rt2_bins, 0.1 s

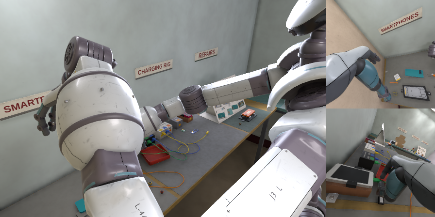R 736 -85 40, 3 -29 -96, -50 -83 24, 2, tips 24 42 133, 27 74 135, 9 54 91. L 621 414 488, -1 0 -100, -99 -17 1, 119, tips 22 14 152, 30 -130 154, 6 -130 154. Base. Camera 136 772 825, 41 -80 -44, -89 -46 0

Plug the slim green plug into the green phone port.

0 127 129 128 128 128 128 243 128 128 128 128 128 128 128 128 128 128 128 128 128 128 128 0 128 128 128 128 128 128 128 128 128 128 128 128
